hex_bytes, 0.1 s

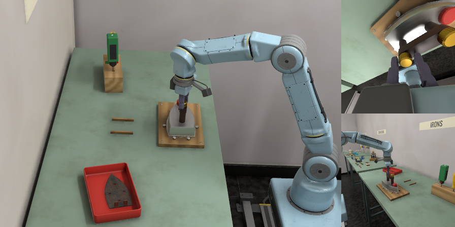R 102 1025 1568, 1 100 0, 36 -1 93, 31. Base. Camera 1165, 3 56 83, 100 -6 0

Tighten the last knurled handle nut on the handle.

7DD8007FF7F680758591A800800800
